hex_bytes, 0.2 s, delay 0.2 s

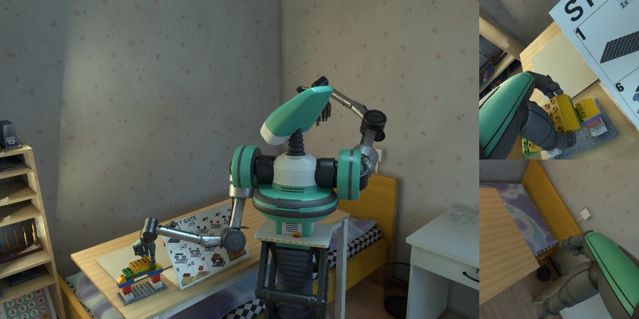R 387 367 1925, 0 100 0, 32 0 95, 96, tips 15 -12 123, 21 106 124, 4 106 125, -13 107 122, -28 104 102. L -420 837 1444, 0 100 2, 59 1 -81, 63, tips 15 -8 124, 24 -86 126, 6 -86 126, -10 -43 56, -22 -42 51. Base. Camera 971, -1 27 96, 100 4 0

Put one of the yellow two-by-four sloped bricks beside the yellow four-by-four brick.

8008008008008008000008008008008008008008008008008008008008008008008007FB7DE8008008004358007F480080080080080080080080081483480C813832800800800
